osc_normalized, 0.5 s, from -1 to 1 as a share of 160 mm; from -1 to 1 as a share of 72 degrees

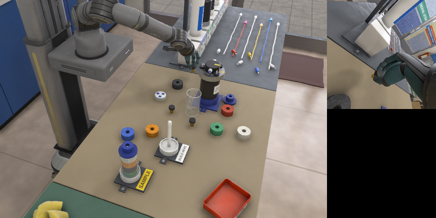R 492 131 71, 11 3 -99, 24 97 5, 17, tips 13 25 104, 18 53 105, 3 54 105. Base. Camera 777 -1001 830, -26 70 -66, 93 36 1

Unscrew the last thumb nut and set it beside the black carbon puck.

[-0.003, 0.011, -0.170, -0.012, 0.041, 0.010, 0.96, 0.000, 0.000, 0.000, 0.000, 0.000, 0.000, 0.000, 0.000, 0.000, 0.000, 0.000, 0.000]
